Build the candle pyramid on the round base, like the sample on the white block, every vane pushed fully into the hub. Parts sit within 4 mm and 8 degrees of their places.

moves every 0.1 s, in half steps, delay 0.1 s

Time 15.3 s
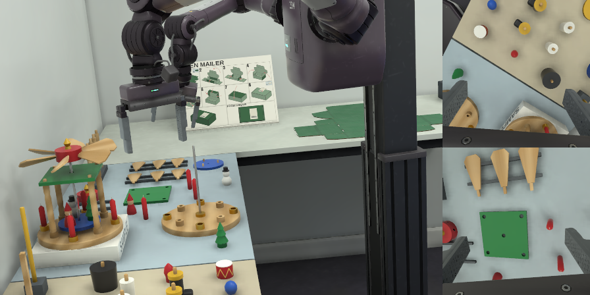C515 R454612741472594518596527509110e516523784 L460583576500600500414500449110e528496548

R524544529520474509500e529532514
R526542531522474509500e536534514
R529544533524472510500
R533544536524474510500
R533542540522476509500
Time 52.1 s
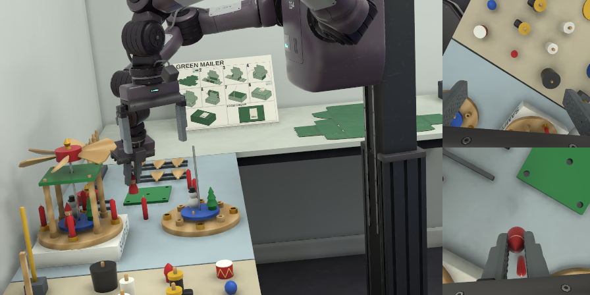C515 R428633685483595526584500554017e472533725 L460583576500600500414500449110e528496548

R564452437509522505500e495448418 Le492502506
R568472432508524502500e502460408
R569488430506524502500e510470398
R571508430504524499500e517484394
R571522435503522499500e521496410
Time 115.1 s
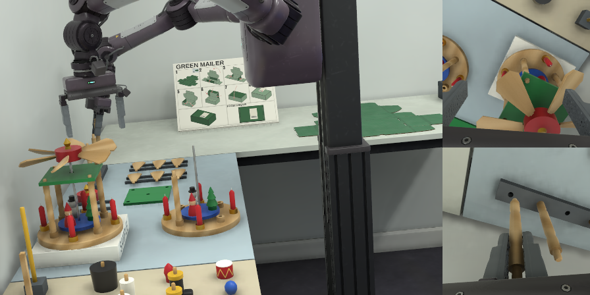C515 R383623797478597489547500411014e470528797 L421583620500600500408500461110e485496583

R564454432503488497500e537462535
R571470424501490496500e536470531
R568482419501492498500
R565490416501492498500
R562494413499492497500
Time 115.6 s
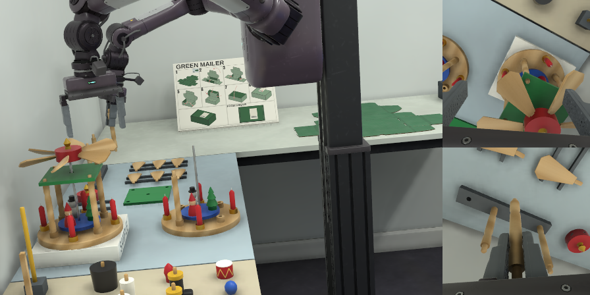C515 R401615777481598489555502416014e481521807 L421583620500600500408500461110e485496583

R560496412499494497500
R560500412501494498500
R557502409500494500500e487494489
R555504408500496500500
R555504408500496500500
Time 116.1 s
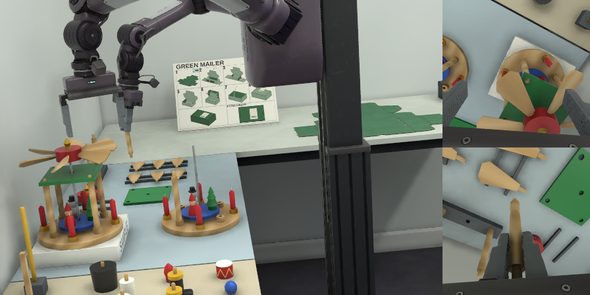C515 R417616752482598489559502419014e480521806 L421583620500600500408500461110e485496584

R555506408498494499500
R550506409
R552508410498496499500e457500459
R552508410500494500500
R551508407499494502500
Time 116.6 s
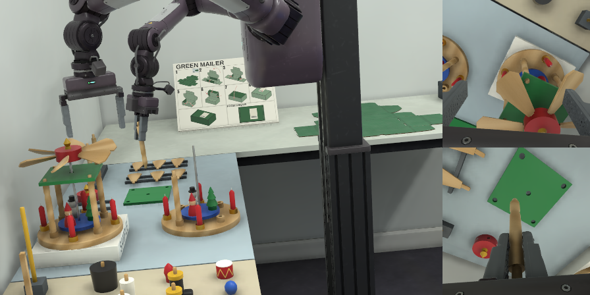C515 R431618726483598487563501422014e471521798 L421583619500600500408500461110e485496584

R551508407497496501500
R552508410498496499500e452506434
R552508412500494500500e452508426
R552510410499494502500e455514418
R550512409497494501500e460514414
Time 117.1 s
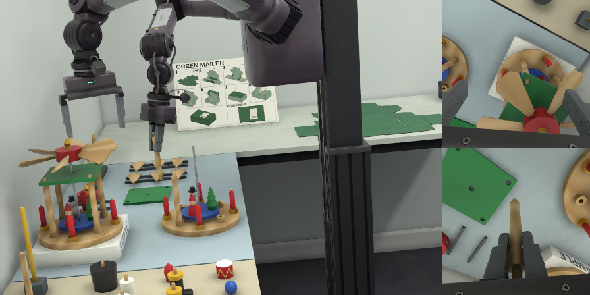C515 R445621700482597486566501425014e457524778 L421583619500600500408500461110e485496584

R552512412497494501500e467514412
R551512413497492501500
R544512422497490503500
R537514436495490503500
R522518465497494501500
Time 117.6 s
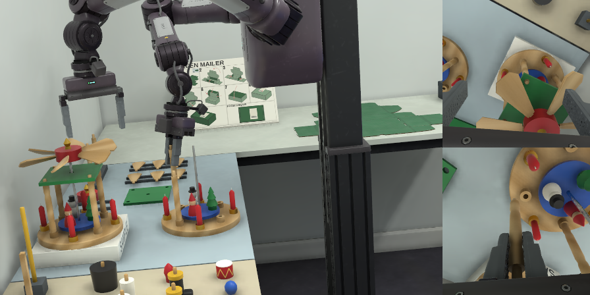C515 R457625677482597482572501431014e451529756 L421583619500600500408500461110e485496584

R509520492
R501514504498498499500
R501504504
hold
hold
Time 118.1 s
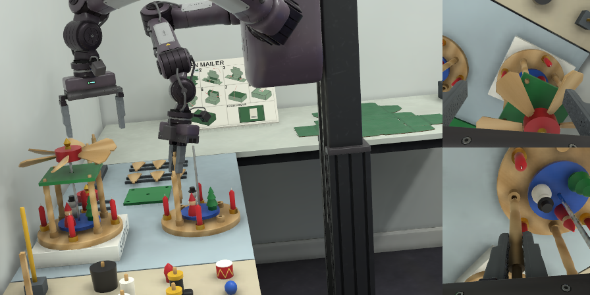C515 R458628676483597481573500432014e451532755 L421583619500600500408500461110e485496584

hold
hold
R501498504
hold
R501500504
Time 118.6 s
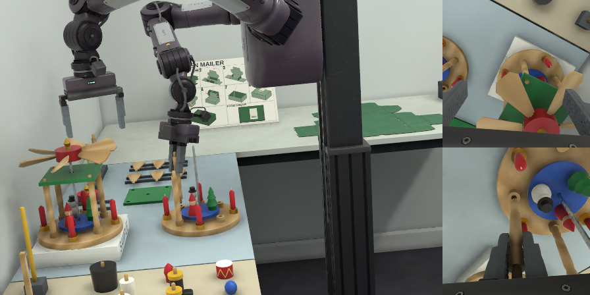C515 R458628676483597481573500432014e451532755 L421583619500600500408500461110e485496584

hold
hold
hold
R502504501
R502510501499500502500
R504514501
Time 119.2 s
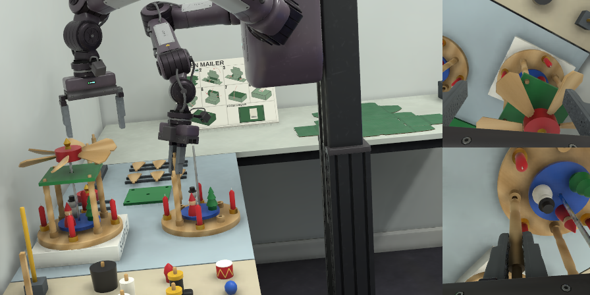C515 R457629676482597481573500432014e451532755 L421583619500600500408500461110e485496584

R504514501
R501514503e502504494
R501514503
hold
hold
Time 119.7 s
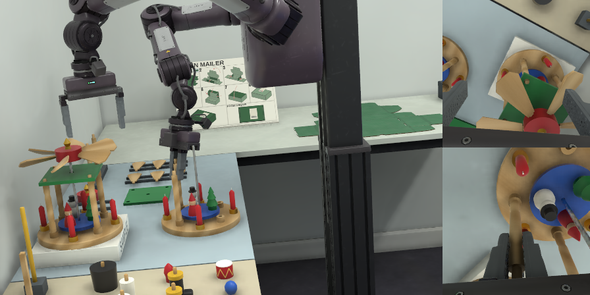C515 R458633676482597481573500432014e451534754 L421583619500600500408500461110e485496584

hold
R502498501500500500522
hold
hold
hold
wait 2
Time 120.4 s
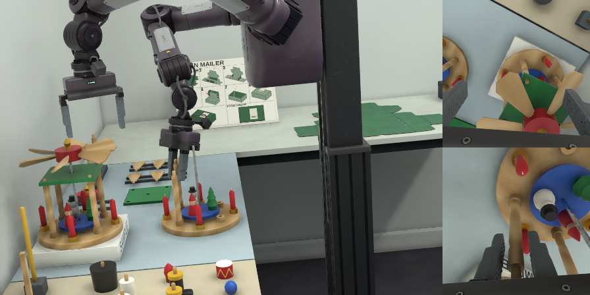C515 R458633676482597481573500432036e451534754 L421583619500600500408500461110e485496584

R503492505
R506480506
R510460509
R512438514
R514416521500498500500e504448527
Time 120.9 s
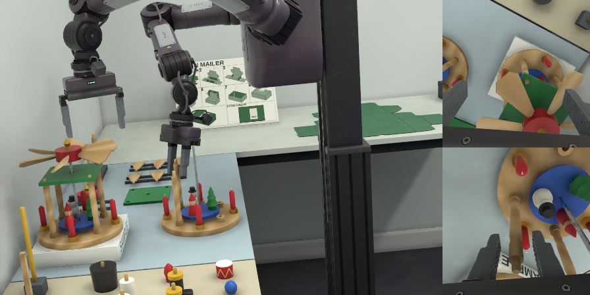C515 R459627678482597481573500432036e451529757 L421583619500600500408500461110e485496584

R517404524e507440530
R516398528500498500500e512436540
R512398533500498500500
R509398538500498500500e526436557
R504400545500498500500e539424563
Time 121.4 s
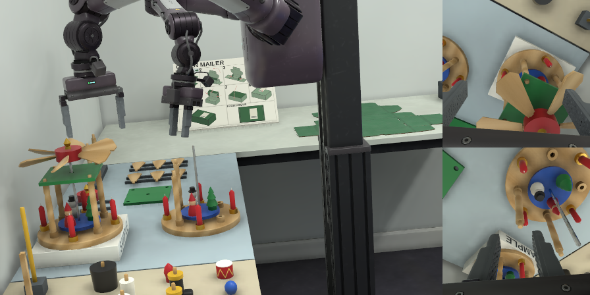C515 R462599685482596480575500433036e456512768 L421583619500600500408500461110e485496584

R496406553500496500500e550432573
R487412561501496498500e563444585
R475426572501496498500e570462590
R464446581500496500500e569490592
R450472585e559518584
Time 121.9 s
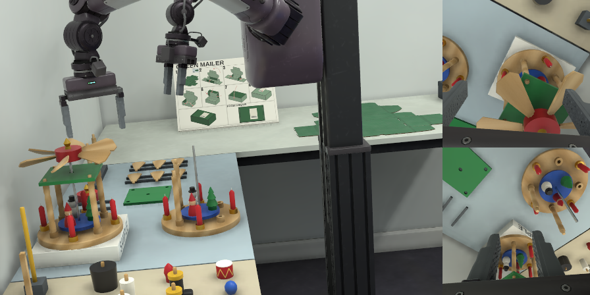C515 R458576702483596480577500436036e473499792 L421583619500600500408500461110e485496584

R441496586500498500500e549534568
R436516582500496500500e541538555
R435530578e531538541
R436538576e524536531
R436540574502498501500e518528523
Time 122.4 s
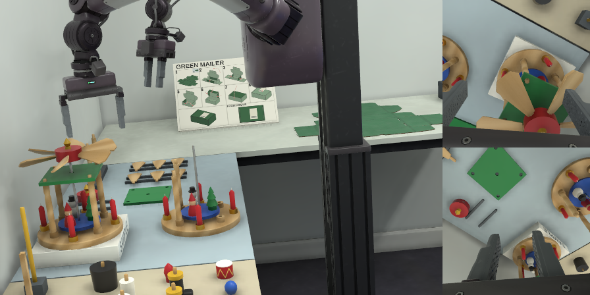C515 R440579725484596479578499438036e485509807 L421583619500600500408500461110e485496584

R436542574
R436540574499498502500
R437540572499498502500
R437540572502498501500
R434540573502498501500
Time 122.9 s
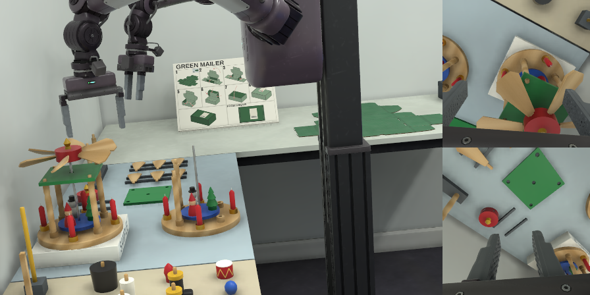C515 R422591746484596478580499440036e487516810 L421583620500600500408500461110e485496584

R437542572500498500500
R439540573500498500500
R438540575
R438540575
R438538575501500503500
